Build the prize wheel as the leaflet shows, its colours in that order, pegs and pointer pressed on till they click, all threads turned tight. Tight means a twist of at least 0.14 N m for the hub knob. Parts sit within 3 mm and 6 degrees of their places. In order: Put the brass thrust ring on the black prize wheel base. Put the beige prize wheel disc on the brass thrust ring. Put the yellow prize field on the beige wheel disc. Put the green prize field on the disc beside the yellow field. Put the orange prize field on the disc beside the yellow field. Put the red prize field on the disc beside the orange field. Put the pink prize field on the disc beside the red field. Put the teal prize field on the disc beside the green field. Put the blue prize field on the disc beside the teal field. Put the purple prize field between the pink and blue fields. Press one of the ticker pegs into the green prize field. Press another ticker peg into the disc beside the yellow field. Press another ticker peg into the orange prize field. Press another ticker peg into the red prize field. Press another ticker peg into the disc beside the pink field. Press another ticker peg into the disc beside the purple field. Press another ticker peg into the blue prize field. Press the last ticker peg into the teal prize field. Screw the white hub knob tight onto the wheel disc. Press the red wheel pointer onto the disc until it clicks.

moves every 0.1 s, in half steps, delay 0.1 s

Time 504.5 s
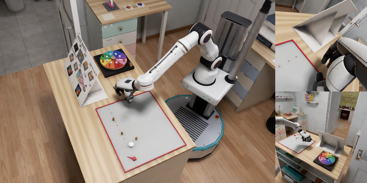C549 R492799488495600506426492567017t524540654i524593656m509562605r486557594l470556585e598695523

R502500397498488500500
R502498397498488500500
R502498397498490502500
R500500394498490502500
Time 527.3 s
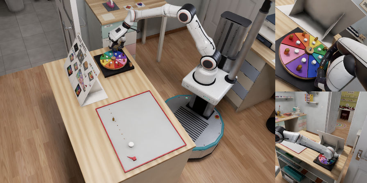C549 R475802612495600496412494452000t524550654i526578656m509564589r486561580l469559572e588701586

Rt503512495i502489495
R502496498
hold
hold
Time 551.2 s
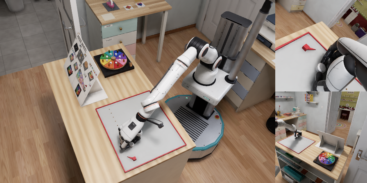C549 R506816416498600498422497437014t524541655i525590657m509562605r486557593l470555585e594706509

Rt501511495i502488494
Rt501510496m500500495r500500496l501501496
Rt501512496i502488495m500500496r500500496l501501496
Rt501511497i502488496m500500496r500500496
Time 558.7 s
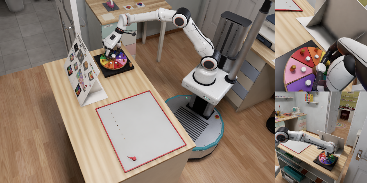C549 R470801591499600497424497435012t524542654i525587656m509564589r486561579l469559572e582703580

R504498501502536502500
R504498503502536502500
R504498503502536500500
R502498500502534500500
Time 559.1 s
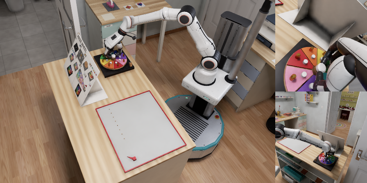C549 R470801591498600497410497456012t524542654i525587656m509564589r486561579l469559572e587699577

R502498500502534500500
R504498501502536500500
R504498501502536500500
R504498501502532500500
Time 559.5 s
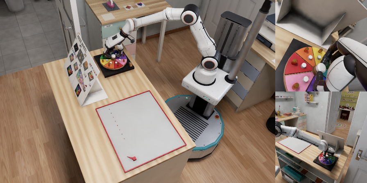C549 R470801591498600498402497482012t524542654i525587656m509564589r486561579l469559572e591694573

R502498500502518500500
R502498500
hold
hold
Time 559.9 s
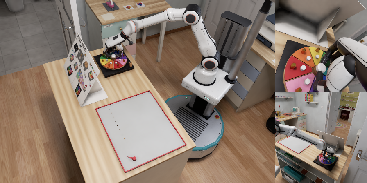C549 R471801591497600499400497493012t525542654i525587656m509564589r486561579l469559572e593693571

R502496500t500506498i501494498
R502494500500500500500t499500500i500499500
Rt500499500i500501500
Rt500499500i500501500
Rt500498499i500502499
R505496497t500497500i500502500
R516496480t499496500i499504499
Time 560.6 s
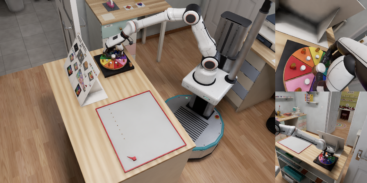C549 R471801592497600499400497493016t524539655i525589657m509564589r486561579l469559572e593692571

R524496466t500498500
R517496483t500501500
R504498513
R498500532i500498499
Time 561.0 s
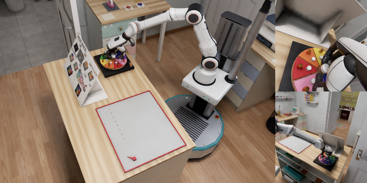C549 R474800587497600500400497493022t524536654i524595656m509564589r486561579l469559572e596690569

R502500537r501500500l499500500
R506498536i501495499
R507498532i501493499
R487496518
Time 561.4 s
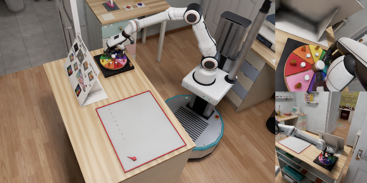C549 R473801594497600499400497493021t524538655i524596657m509564589r486561579l468559572e595692571

R465498500i501495499r499500500l501500500
R472498485i500501500m500499504r499499502l502499503
R495498473i500504501m500498509r500495505l501499504
R505496468i499504501m500498510r500497508l501499504
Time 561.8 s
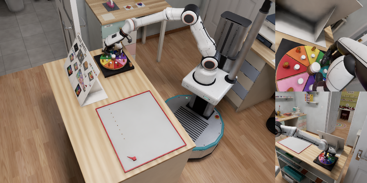C549 R468801595498600499400498493018t524538655i525590656m509564590r486561580l468559573e591694572

R504496466t502502499m500499507
R498498465t503504499r500501505l500500502
R498496467t503505499l500500502
R519496483t502506499l500500502
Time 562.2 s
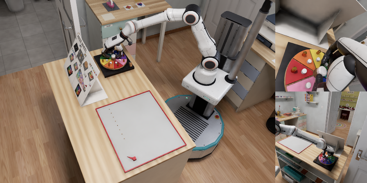C549 R469800588497600499400497493022t523535655i524594656m509562600r486557588l469558577e593693570

R539498499t501505499
R530500515t499501500m500500502r500500502l501500502
R506498525t499499500i500501500m500500504r500500503l500500502
R498500532l500500502
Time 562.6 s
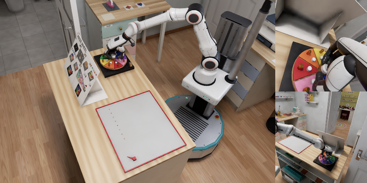C549 R474800587497600499400497493016t525541654i524594657m509562600r486558590l469558579e596690569

R502500537r500499502l500499502
R506500536i500497499
R505498529t500499500i500496499l501499501
R485498514i501496499l501499501
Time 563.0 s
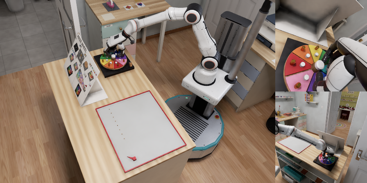C549 R473800594497600499400497493019t524539654i524597657m509562604r486557593l469557582e595692571

R465498500i500498499
R474498485i499500500m500500501l501499501
R497498473i500501500l500499502
R506496467r499500501
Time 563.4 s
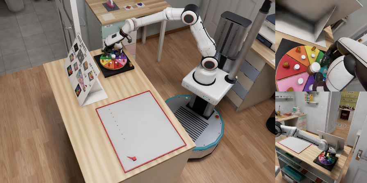C549 R468801595498600499400498493018t524538654i524593656m509562604r486557593l470556583e591694572

R504496466t502502500l500500501
R498498465t503504499
R498498467t503506499
R518498481
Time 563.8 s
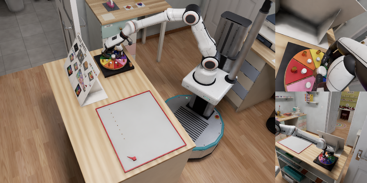C549 R469800588497600499400497493021t524535655i524594656m509562605r486557594l470555585e593693569

R539498499t501505499
R530496515t499500500
R508498526
R497500530t499498500
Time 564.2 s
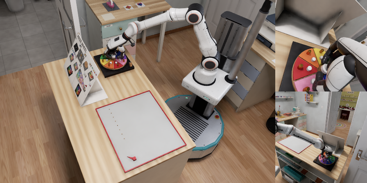C549 R474800587497600499400497493016t525541654i525595656m509562605r486557594l470555585e596690569

R500500535
R506500536t500499500
R507500532i500496499
R485498516
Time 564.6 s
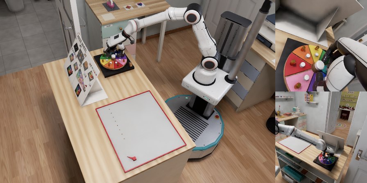C549 R473800594497600500400497493019t524539654i524597657m509562605r486557594l470555585e595692571

R466496498
R474498483i500500501
R497498473
R505496468i500501500m500500501
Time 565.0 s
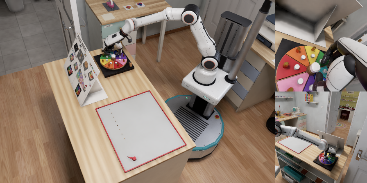C549 R468801595498600499400498493018t524539654i524594656m509562605r486557594l470555585e591694572

R504496464
R498498463t503504500
R498498467t503505499
R517498483t503506499
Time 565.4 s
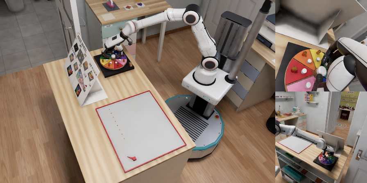C549 R469800588497600499400497493022t523535655i524595656m509562606r486557594l470555585e593693570

R537498498t501505499
R530498515t500501500
R508498526t499499500
R497500530t499498500
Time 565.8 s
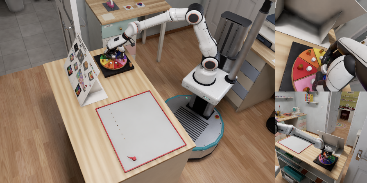C549 R474800588497600499400497493016t525541655i524595656m509562606r486557594l470555585e596691569

R500500535t499498500
R506500534i499497500
R507500532i500496500
R485500516
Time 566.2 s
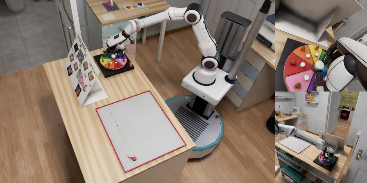C549 R473800595497600499400497493019t524539655i524596657m509562606r486557594l470555585e595692572

R466498498
R474498483i500500499
R497496473i500501500
R505494468
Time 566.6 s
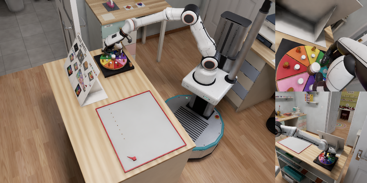C549 R469801595498600499400498493018t524538655i524594657m509562606r486557594l469555585e591694572

R504496466
R498498463t503504499
R498498467t503505499
R517498483t502506499
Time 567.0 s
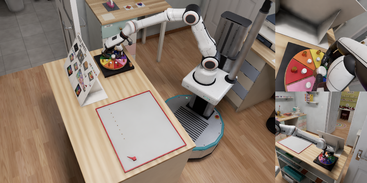C549 R469800587497600499400497493021t524536655i524594657m509562606r486557594l469555585e593692569

R537498498t501505499
R528498515t500501500
R508498526t499499500
R499500530
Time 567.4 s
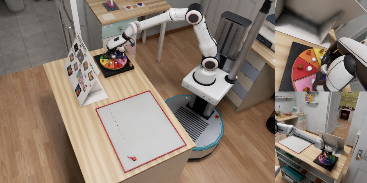C549 R474800587497600500400497493016t525541654i524595657m509562606r486557594l469555585e596690569

R502500535t499498500i500498499
R506500534
R507500528i500496499
R496500497i500496499
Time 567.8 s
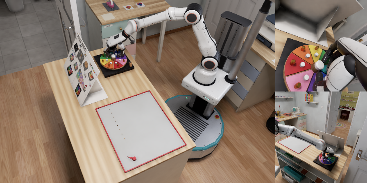C549 R473800594497600499400497493019t524539654i524597657m509562606r486557594l469555585e595692571

R483500469i500497499
R487500471i500499499
R496498489i500499500
Ri500501500
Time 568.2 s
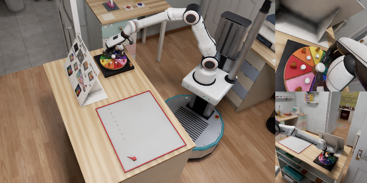C549 R471801591498600499400498493018t524539654i524593656m509562606r486557594l469555585e594692571

hold
R503498496i500501500
R514498480
R522496467
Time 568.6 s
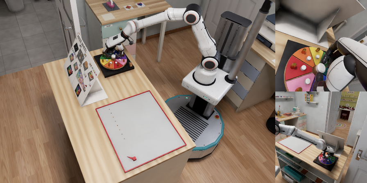C549 R471801591497600499400497493018t524539654i524594656m509562606r486557594l469555585e594692570

R517496487
R504498515
R496500532
R500500536
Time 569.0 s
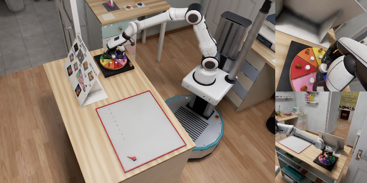C549 R473800589497600499400497493019t524539654i524596656m509562606r486557594l469555585e596691569

R506500536i500497500
R507500530
R487500516i500496500
R465498500
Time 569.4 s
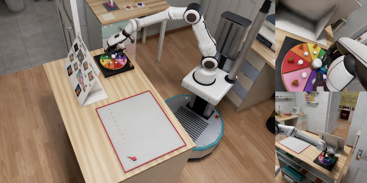C549 R473800596497600499400497493018t524538654i524594657m509562606r486557594l469555585e595692572

R472498485i500500499
R497498473i500501500
R506496467
R504496464
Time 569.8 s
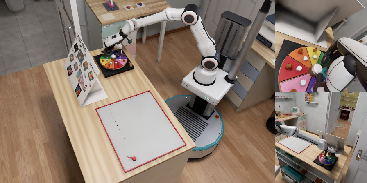C549 R469800592497600499400497493021t522535655i524594657m509562606r486557594l469555585e592693571

R498498465t503504500
R497498469t504506499
R517498483t503507499
R537498498
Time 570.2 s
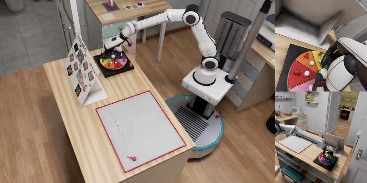C549 R470801586497600499400497493017t525540655i524594657m509562606r486557594l469555585e594692569

R530498515t499500500
R510498526
R499500530t499498500
R500500535
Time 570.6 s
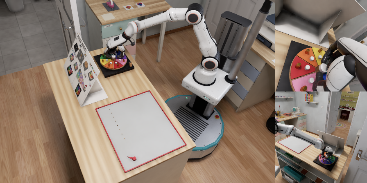C549 R473800589497600499400497493018t525540655i524596657m509562606r486557594l469555585e596691569

R506500534i500497499
R507498532
R485498516i500496498
R464498498i500498499
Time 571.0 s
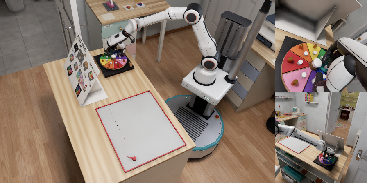C549 R472800596497600499400497493018t524539655i524594656m509562606r486557594l469555585e594693572

R474498483i500500501
R497498473i500501501
R505496468
R504496464
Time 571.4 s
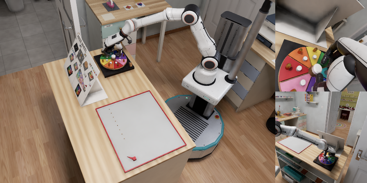C549 R469800593498600499400497493021t522536655i524594657m509562606r486557594l469555585e592694572

R498498463t503504499
R498498467t503505499
R517498483t502506499
R537498498t501505499
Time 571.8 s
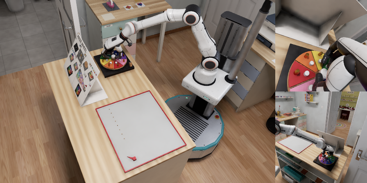C549 R469801586497600499400497493019t525538655i524594657m509562606r486557594l469555585e593693569

R530498515t500501500
R508498524t499499500
R497500530
R500500535t499498500
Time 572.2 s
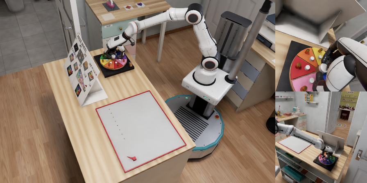C549 R473800589497600499400497493017t525540654i524596657m509562606r486557594l469555585e596691569

R506498536i500497499
R507498530
R485498514
R466498498
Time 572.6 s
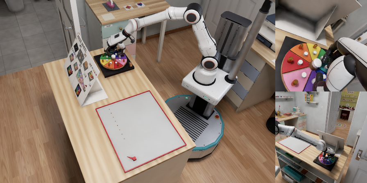C549 R473800596497600499400497493018t524539654i524594656m509562606r486557594l469555585e595692572

R474498483
R497498473i500501500
R505496468
R504498466
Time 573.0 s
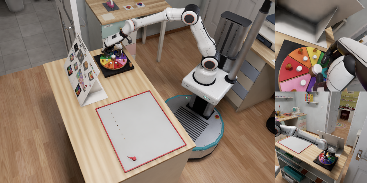C549 R469800593497600499400497493021t522536655i524594656m509562606r486557594l469555585e592694572

R498498463t503504499
R495498471t504505499
R506500501t503506499
R517502529t502506499
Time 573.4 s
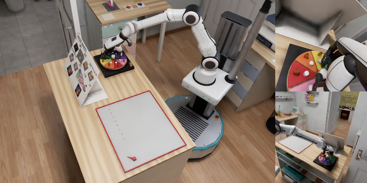C549 R469800587497600499400497493020t525537655i524595656m509562606r486557594l469555585e593693569

R515500529
Rt499503500
Rt498502500
hold
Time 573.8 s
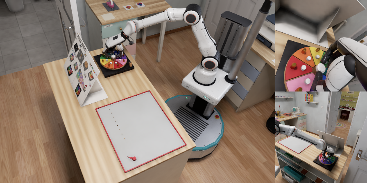C549 R471801591497600499400497493016t526541655i524595656m509562606r486557594l469555585e594692570

R503496496t498501500
R513496482t498500500
R522496469t498500499
R517498485t499498500
R504498515t500498500
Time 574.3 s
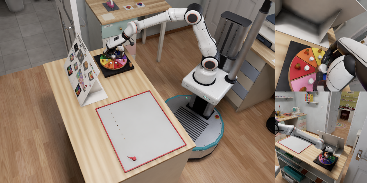C549 R473801588497600499400497493016t524541655i524595656m509562606r486557594l469555585e596691569

R496500532i500499500
R500500535
R506500534
R507500532i500496499
